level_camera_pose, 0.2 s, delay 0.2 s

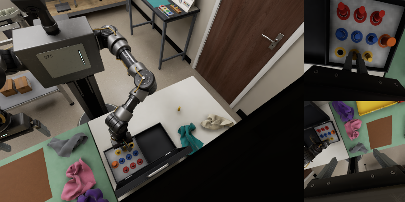R -394 532 175, 0 100 0, -89 0 -45, 110. L -121 947 276, 6 99 -13, -90 0 -43, 13. Base. Camera 1835, 4 84 55, 100 -5 0
R402633294500600500411500455110 L470737319506599487410500457013 B500500500

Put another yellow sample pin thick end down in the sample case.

L470737319506599488410500457028
